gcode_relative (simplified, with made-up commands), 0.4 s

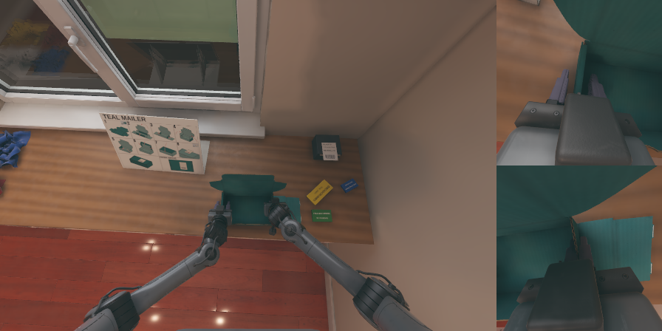R 398 -114 760, 40 1 -92, 1 -100 0, 6. L 390 116 774, 67 -1 -74, -3 -100 -1, 40. Base. Head 0 69. Camera 216 0 1724, 36 0 -93, 0 -100 0

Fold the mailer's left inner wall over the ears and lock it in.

T1 G91 G1 X0.0 Y0.0 Z0.0 A0.0 B0.0 C0.0 S34.5
